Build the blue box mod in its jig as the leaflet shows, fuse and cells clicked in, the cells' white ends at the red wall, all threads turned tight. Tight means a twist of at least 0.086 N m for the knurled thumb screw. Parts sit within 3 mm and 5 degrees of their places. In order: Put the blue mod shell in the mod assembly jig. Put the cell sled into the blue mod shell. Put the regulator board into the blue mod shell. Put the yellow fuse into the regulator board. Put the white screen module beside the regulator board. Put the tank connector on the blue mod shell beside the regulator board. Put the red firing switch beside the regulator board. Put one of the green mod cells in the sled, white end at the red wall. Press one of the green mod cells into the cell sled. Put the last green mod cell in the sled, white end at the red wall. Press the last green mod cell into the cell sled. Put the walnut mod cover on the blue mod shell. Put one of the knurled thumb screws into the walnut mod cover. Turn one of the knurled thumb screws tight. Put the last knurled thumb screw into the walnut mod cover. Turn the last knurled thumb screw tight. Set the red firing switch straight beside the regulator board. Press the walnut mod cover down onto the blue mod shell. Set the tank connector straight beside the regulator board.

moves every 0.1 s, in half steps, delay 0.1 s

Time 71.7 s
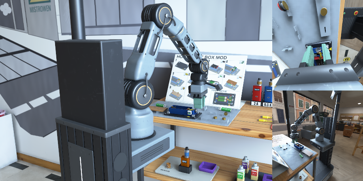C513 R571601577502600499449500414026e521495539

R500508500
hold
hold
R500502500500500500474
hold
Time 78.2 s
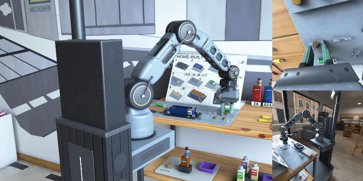C513 R605610580499600500414500551027e545511546

hold
R500500500500500500485
hold
hold
hold
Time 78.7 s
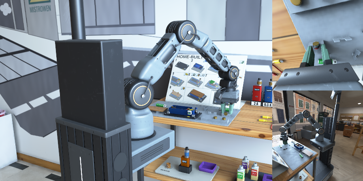C513 R605610580499600500414500551019e545511546

hold
hold
R500500500500500500494
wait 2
R500494500
R500484500
R498464501
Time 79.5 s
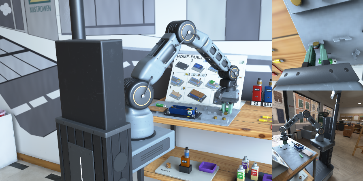C513 R605610580499600500414500551017e545511546

R495450503
R477454509
R454466517
R421482530
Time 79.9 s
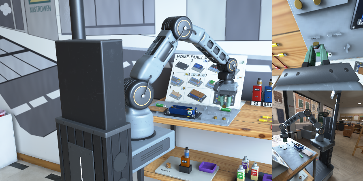C513 R602601581500600500414500551017e541507545

R394494540
R381500543
R389500540
R417500531
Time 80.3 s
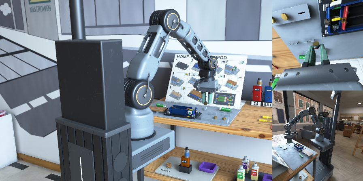C513 R579599590500600500414500551017e529500545

R446502520
R472506509
R491510504
R498510501
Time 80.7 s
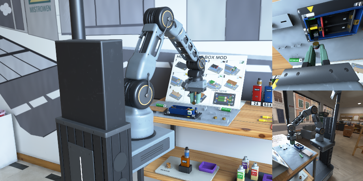C513 R569600593500600500414500551017e523498546

R500510500
R500508500
R502506499
R502504499
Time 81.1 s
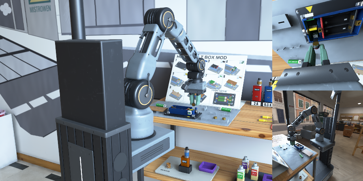C513 R569602593499600500414500551017e523498546

R500502500
hold
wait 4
R500502500
R502506499
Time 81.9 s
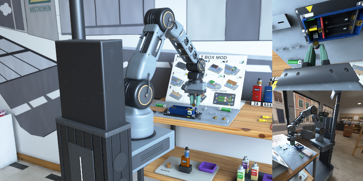C513 R569602593499600500414500551017e524498547

R501508497
R499508498
hold
R499502498
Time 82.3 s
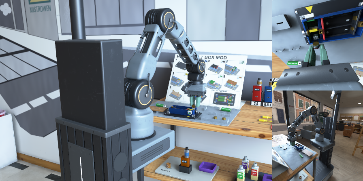C513 R569604593499600500414500551017e524499547

hold
R501500497502500499500
hold
R500502500
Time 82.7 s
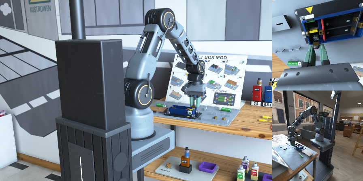C513 R569604593500600500414500551017e524499547

R500504500
R501508502
R501510502
R500510500
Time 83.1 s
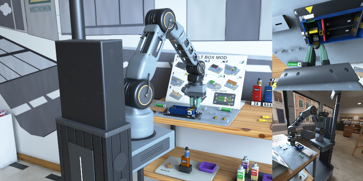C513 R569605593500600500414500551017e524499547

R500510500
R500510500
R500508500500500500510
R500504500500500500507
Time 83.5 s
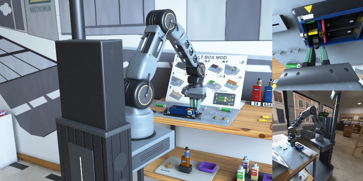C513 R569607593500600500414500551017e525500548

hold
hold
hold
hold
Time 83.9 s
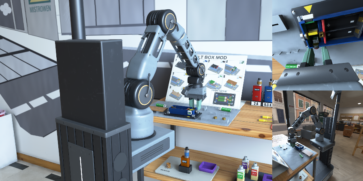C513 R569608593500600500414500551024e526500548

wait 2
R500494500
R500486500
R500468500
R500456500
R506460501498502501500
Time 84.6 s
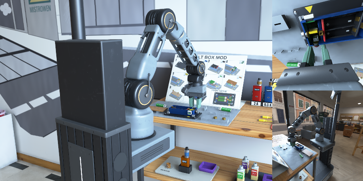C513 R569604593500600500414500551024e524499547

R517476500497504502540
R544490501492508506540
R572496501487510509540
R593500501482514513540
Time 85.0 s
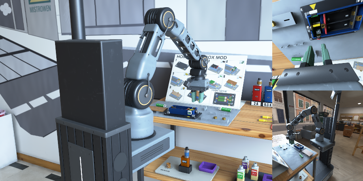C513 R574598593498600497415500553026e525499546

R603502501480516514540
R603502501480516514532
R594504503482516513500
R567510502488510508500
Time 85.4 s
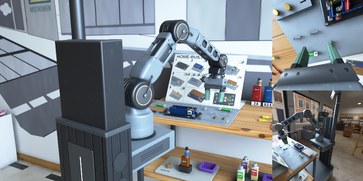C513 R595598594486598484422499562062e541513554

R542520500493506505500
R520522501
R507522503
R501518502
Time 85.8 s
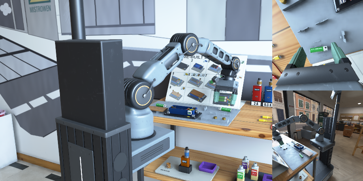C513 R605602594481596479426500567076e550524558

R498514501
hold
R500502500
hold
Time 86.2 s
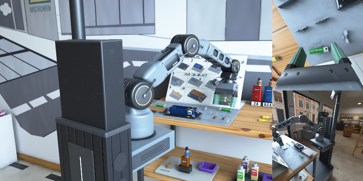C513 R605605594481596479426500567076e551525558

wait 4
R500508500
R500516500
R500518500498500501500
R500512500
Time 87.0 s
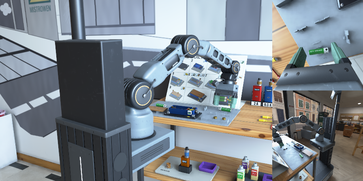C513 R605607594481596479426500567076e551526558

R500508500
hold
hold
R500500500500500500482
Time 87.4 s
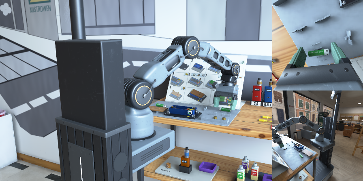C513 R605608594481596479426500567076e552527559

hold
hold
hold
hold
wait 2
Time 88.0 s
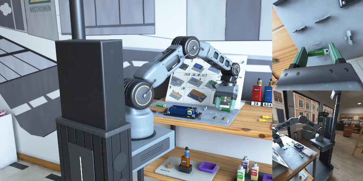C513 R605608594481596479426500567064e552527559

hold
R498492501500500500493
R496484501500504500500
R488466501500518500500
R478450500500534500500
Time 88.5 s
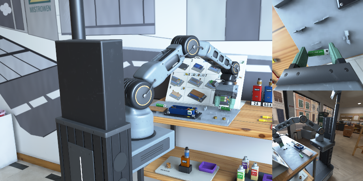C513 R605606594480596479427500569064e551527558

R461450500500558500500
R448464502500578500500
R443482503500586500500
R442492504500590500500
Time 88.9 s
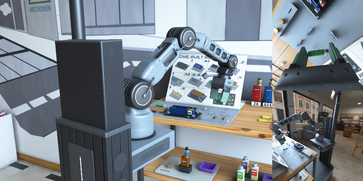C513 R596597594474596490466501594064e546518555

R442498504500592500500
R442500504500592500500
R442500504501592502500
R445498504501592502500
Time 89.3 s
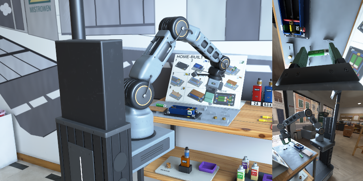C513 R583597595474596509534501594064e538507549

R445498502500592500500
R445500502500592500500
R445500502500594500500
R447498500500592500500
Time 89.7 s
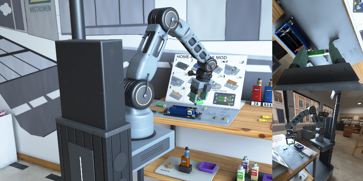C513 R571597596485596524586500551064e527498543

R447498500498592501500
R447500500498592501500
R450502498500586500500
R456500496500576500500
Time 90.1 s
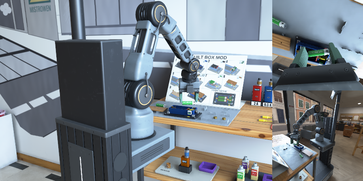C513 R560597596504596526599500486064e515493537

R467504498501558502500
R480508499501538502500
R492510498500518500500
R497510499
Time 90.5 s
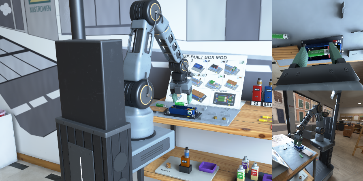C513 R554598595513596524587500451064e509491535

R498510501498502501500
R500506500
hold
hold
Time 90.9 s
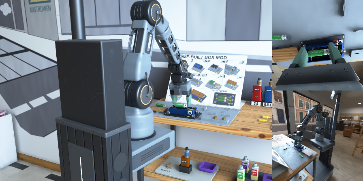C513 R553600595513596523586500450064e510492536

hold
hold
R500500500
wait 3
R502502499
R502506499502500499500
R500510500
R500510500
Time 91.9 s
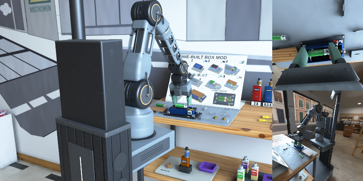C513 R554601595514596524586500450064e510492537

R500510500
R500510500
R500508500
R500506500500500500510
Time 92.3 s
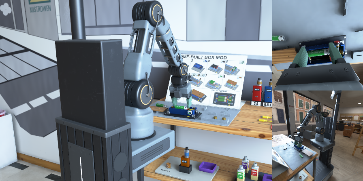C513 R553603595514596524586500450064e511492538

R500504500500500500505
hold
hold
hold
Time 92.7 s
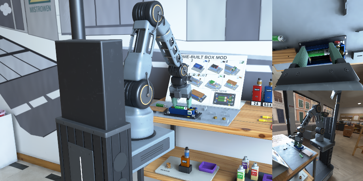C513 R553604595514596524586500450067e512492539

hold
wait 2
R500494500
R500486500
R496476498497498502500
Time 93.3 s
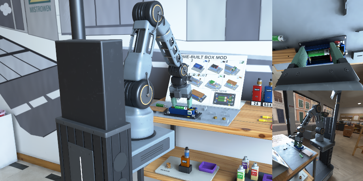C513 R553603595514596524586500450069e512492538

R489470498492494506500
R472478495481486511500
R455492492469478514500
R453512491464476515500
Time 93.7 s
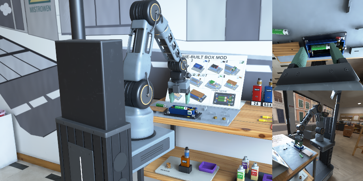C513 R549598594507599514590500456069e509491536

R460524491467480513500
R474522494480486509500
R488514496491494504500
R497510499
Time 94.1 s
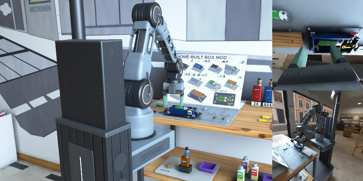C513 R542602593498600495595500468069e511493542

R500512500
R500512500
R500514500
R500516500
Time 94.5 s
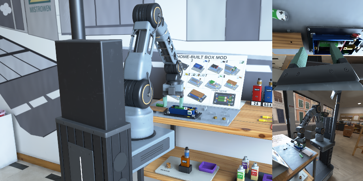C513 R542604593499600495595500468069e512494544

R500512500499500503500
R499508498
hold
hold
R499500498
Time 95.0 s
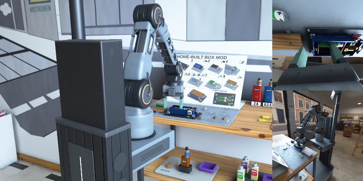C513 R542605593499600495595500468069e512494545

R499492498499498503500
R498470501501494502500
R497448507503486501507
R495448513504464499500
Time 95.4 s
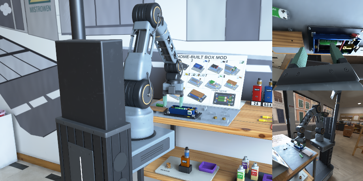C513 R542601593498600495596500471069e511494543

R492460523507442500500
R487478531508424502500
R485492535510414500500
R483500536511408502500
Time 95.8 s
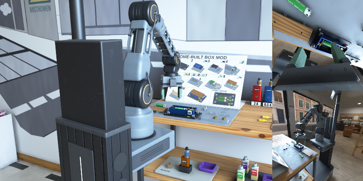C513 R539594598499600500599501517076e508492539

R484500533511408505500
R482500534510408508500
R482500534508408509500
R481500533507408510500
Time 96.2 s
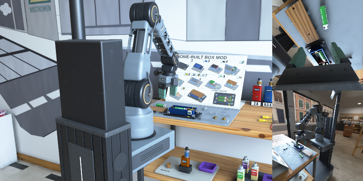C513 R536594606493600505565501576076e508493542

R483500531505408511500
R483500531502408510500
R483500531501406512500
R482500530499408513500
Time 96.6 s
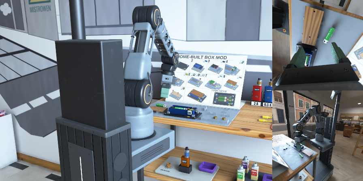C513 R532593613483598499502501600076e511496549

R483500529498410511500
R485502527497414509500
R487504524496422508500
R491518518496442505500
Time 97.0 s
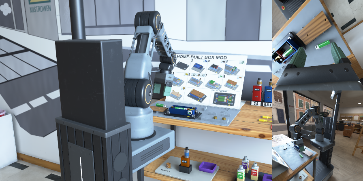C513 R529594619480597484441501581076e512500558

R495534511497464502500
R498542504498484501500
R500540500
R502532499
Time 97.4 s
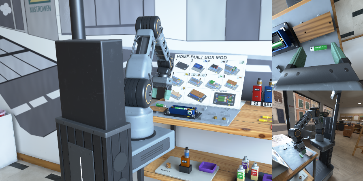C513 R528601621482596478424501565076e513505565

R500520500
R500510500
R500506500
hold
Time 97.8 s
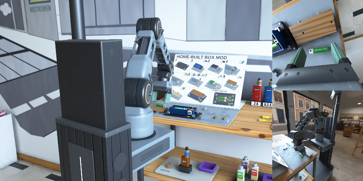C513 R528605621482596478424501565076e514507567

hold
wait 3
R502508499
R502516499
R502518499
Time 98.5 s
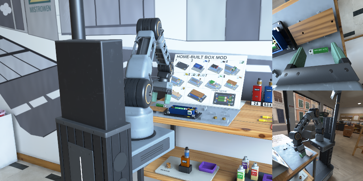C513 R528606621482596478424501565076e514507567

R499512498
R499506498
R500502500
hold
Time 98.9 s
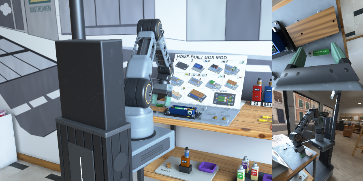C513 R528608620482596478424501565076e514508568

R500500500500500500482
hold
hold
hold
hold
